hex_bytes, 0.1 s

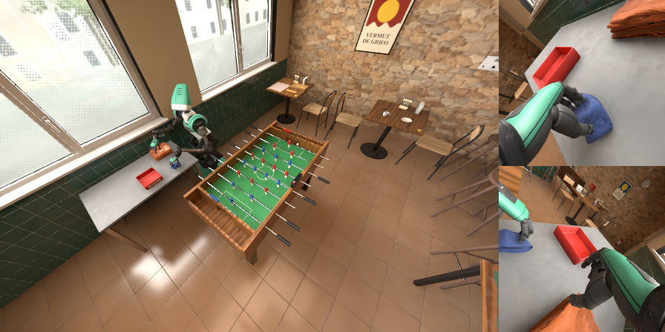R -1155 1281 1443, -3 98 -21, -14 -21 -97, 41, tips 15 8 124, 15 85 126, 6 44 74, -10 40 66, -21 39 59. L -950 1393 1328, -3 100 0, 92 3 38, 49, tips 15 -16 126, 21 -80 128, 4 -80 127, -13 -76 125, -29 -77 111. Base. Camera 1436, -4 74 67, 100 6 0

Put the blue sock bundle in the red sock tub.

80080080080080080091B8008008008008008008008008008008008008008008008018017F780B8027D90008008008008008008007FF7DF7F980080080080E7F27FA800800800
